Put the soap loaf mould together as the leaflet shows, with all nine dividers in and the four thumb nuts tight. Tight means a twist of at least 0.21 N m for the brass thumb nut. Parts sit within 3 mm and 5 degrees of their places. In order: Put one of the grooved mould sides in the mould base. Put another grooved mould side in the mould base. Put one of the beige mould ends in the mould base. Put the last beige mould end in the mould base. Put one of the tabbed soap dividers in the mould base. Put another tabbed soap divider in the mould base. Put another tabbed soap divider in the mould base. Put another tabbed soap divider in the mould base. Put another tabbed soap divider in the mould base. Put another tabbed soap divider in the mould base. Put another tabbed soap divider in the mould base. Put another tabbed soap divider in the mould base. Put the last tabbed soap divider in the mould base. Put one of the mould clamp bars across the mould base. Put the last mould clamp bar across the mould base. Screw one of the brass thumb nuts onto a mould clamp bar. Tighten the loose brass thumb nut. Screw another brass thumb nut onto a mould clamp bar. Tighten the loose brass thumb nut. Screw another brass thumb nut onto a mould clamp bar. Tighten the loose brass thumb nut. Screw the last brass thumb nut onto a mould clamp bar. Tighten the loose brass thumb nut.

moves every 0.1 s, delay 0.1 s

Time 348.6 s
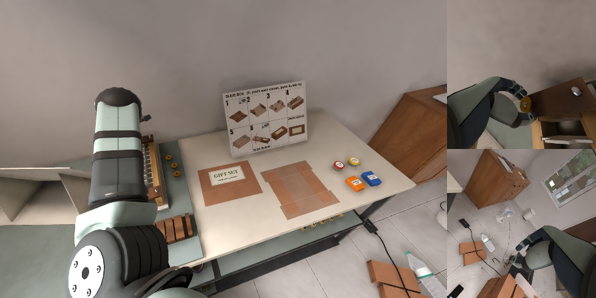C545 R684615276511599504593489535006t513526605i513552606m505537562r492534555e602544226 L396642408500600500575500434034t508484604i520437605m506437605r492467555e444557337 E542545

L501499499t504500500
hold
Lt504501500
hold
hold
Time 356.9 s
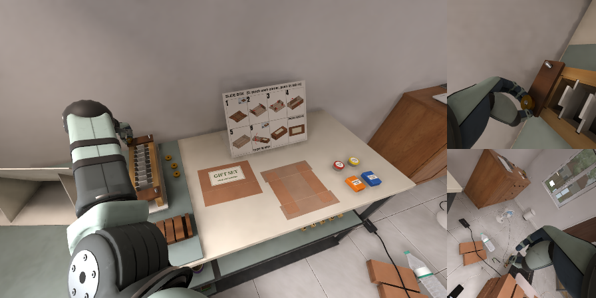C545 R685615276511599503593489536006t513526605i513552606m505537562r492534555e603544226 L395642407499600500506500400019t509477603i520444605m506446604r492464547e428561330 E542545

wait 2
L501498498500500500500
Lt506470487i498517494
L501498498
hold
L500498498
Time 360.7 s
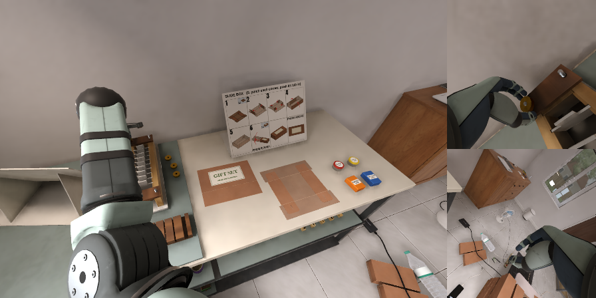C545 R684616276511599503593489535006t513526605i513552606m505537562r492534555e602544226 L395642407501600500552500415034t512484604i520437605m505437606r492466555e437555334 E542545

L501499499500482500500
L501498498500482500500
L501498498501482500500
L501498498501485500500
hold
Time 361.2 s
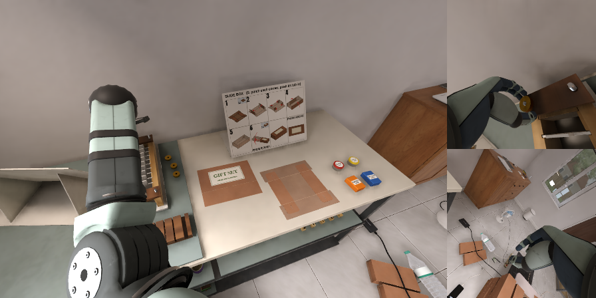C545 R684616276510599503593489536006t513526605i513552606m505537562r492534555e602544226 L396642407501600501574500433034t512484604i520437605m505437606r492466555e442555335 E542545

hold
hold
hold
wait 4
L498499499t500499500i500501500m500502499
L497499499t500496500i500505500m500506499
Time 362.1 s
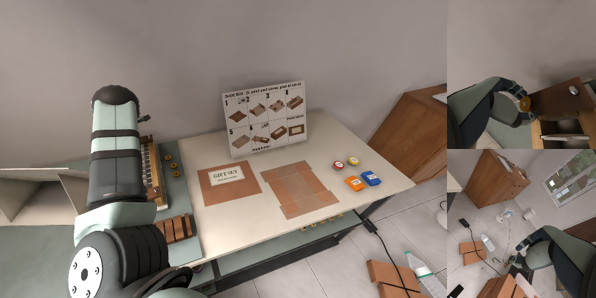C545 R684616276510599503593489536006t513526605i513552606m505537562r492534555e602544226 L395642407501600501575500434034t513484604i520437605m505437605r492466555e442556336 E542545

L498499499m500505500
Lt500496500i500505500m500504500
Lt500496500i500505500m500504500
Li500505500m500505500
Li500502499m500502499
Lt501485496i499507498m500507497r500500499
Lt503474491i498512496m500511495r500500497
Lt504470488i498515495m499514494
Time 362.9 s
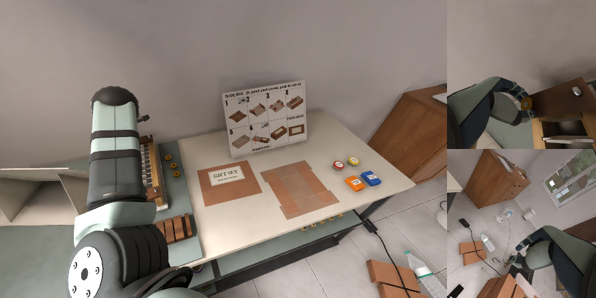C545 R684616276511599503593489536006t513526605i513552606m505537562r492534555e602544226 L395642407501600501575500434022t512479604i520444605m505444605r492466554e442556336 E542545

Lt504469487i498516494m499515493
Lt504469487i498517494m499516493r500500498
Lr500500498
Lt504468486i498518494r500500498
Lr500500498
L501498500t505467485r500500498
Lr500499498
L501498500500500500500
hold
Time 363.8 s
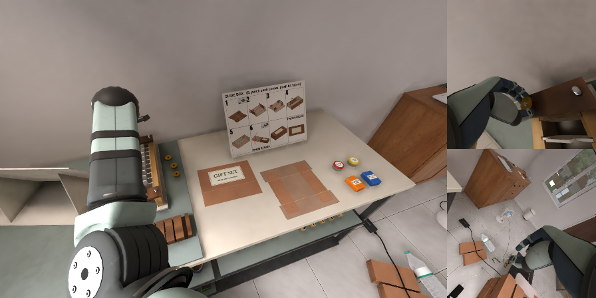C545 R684616276511599503593489535006t513526605i513552606m505537562r492534555e602544226 L395642407501600501575500434020t512478604i521445605m504445604r492465548e442556336 E542545

hold
L501498500500505500500r500499499
L501498500500510500500
L501498500500512500500
L501498500500512500500
L501498500501512500500
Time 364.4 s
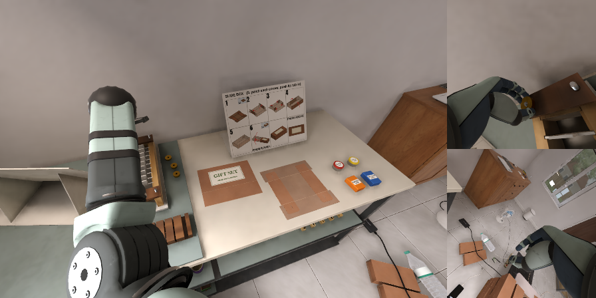C545 R684616276511599503593489536006t513526605i513552606m505537562r492534555e602544226 L395642407501600500565499424020t515478604i521445605m504446604r492464547e440556335 E542545

L501498500501512500500
L501498500500512500500
L502498500500513500500t500467485m501513494r500499500
L502498501500513500500
L502498501501512500500t497468485i496518493
